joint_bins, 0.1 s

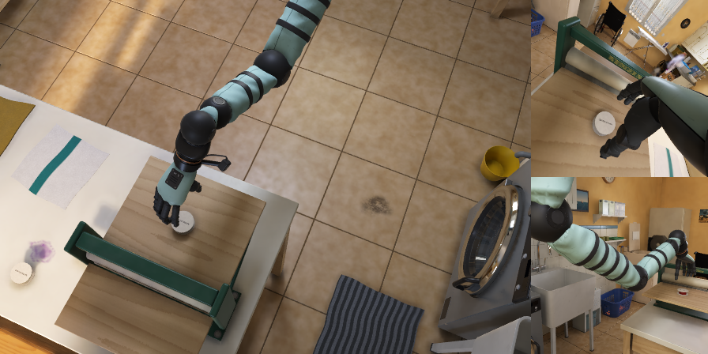R joints -4 51 70 -7 -83 6, 725 75 106, 1 0 -100, 100 8 1, 89, tips 15 -5 125, 25 98 126, 5 99 126, -15 98 122, -38 93 107. Torso joints 360. Base. Camera 916 478 1241, -30 -24 -92, -63 78 0

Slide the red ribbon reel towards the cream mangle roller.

126 126 136 143 122 114 235 128 128 128 128 128 128 128 128 128 128 128 128 128 128 128 128 128 128 128
